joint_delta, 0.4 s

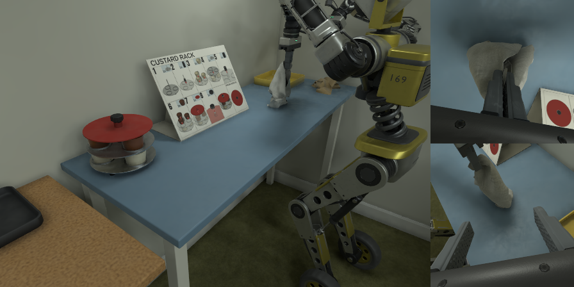R joints 108 79 -85 112 -46 71 -40, 392 -218 278, 19 74 -64, 97 -24 0, 79. L joints 136 7 -124 97 -43 67 73, 390 5 184, 0 0 -100, -15 99 0, 2. Torso joints 351. Base. Camera -344 1077 463, 66 -59 -46, -66 -75 0

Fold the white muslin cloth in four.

L527510523444531576465501 B500500500
